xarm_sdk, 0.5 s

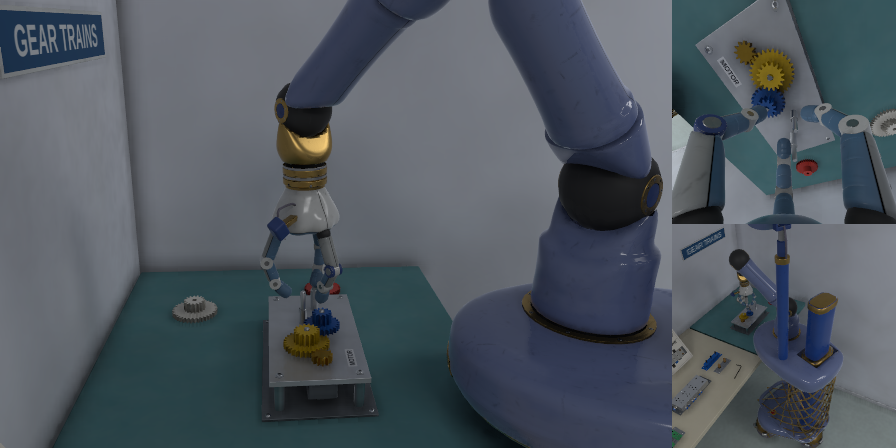R 432 -21 123, -3 0 -100, 78 -63 -2, 45, tips 0 -30 146, 26 15 146, -27 15 146. Base. Camera 256 740 478, 17 -93 -32, -98 -18 2
arm.set_servo_cartesian([432.3, -21.1, 123.5, -178.8, 1.0, 50.9])
arm.set_gripper_position(268)
arm.move_thumb(0.0, -30.3, 146.2)
arm.move_index(26.3, 15.1, 146.1)
arm.move_middle(-26.5, 15.2, 146.5)
base.move(0.0, 0.0, 0.0)

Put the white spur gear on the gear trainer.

arm.set_servo_cartesian([535.4, -70.9, 114.8, -179.0, 0.6, 53.4])
arm.move_thumb(0.0, -30.0, 146.0)
arm.move_index(27.2, 15.5, 146.1)
arm.move_middle(-26.6, 15.4, 146.4)
base.move(0.3, 0.0, 0.0)
